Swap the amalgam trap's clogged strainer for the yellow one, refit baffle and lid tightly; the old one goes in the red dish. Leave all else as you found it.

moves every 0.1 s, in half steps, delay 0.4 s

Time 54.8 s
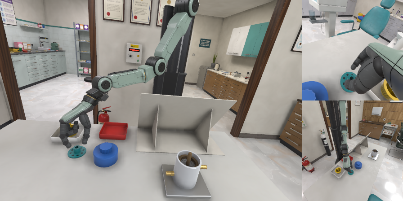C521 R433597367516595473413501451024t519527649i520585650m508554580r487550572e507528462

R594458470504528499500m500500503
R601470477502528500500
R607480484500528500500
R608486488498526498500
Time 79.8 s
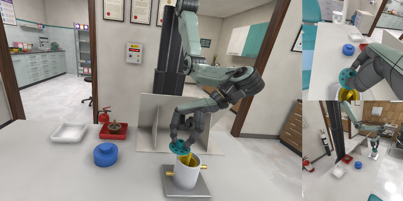C521 R531571347481594471415499553010t520535648i522573651m508554576r487552567e554519436

hold
hold
R496506501
R494512501
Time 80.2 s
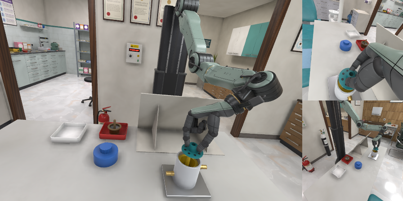C521 R540572346479594472418499557010t520535648i522573651m508554576r487552567e560515432

R494514501
R498516500
R500520500
R500524502
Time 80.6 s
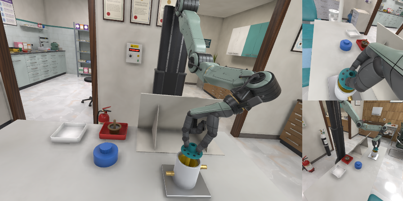C521 R539573346480594472418499557010t520535648i522573651m508554576r487552567e559515432

R500526502
R500526500
R500524500
R500522500
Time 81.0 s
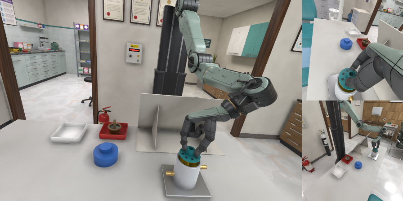C521 R538577346480594472418499557010t520535648i522573651m508554576r487552567e559515432

R500514500
hold
hold
Rt501506499i501493498
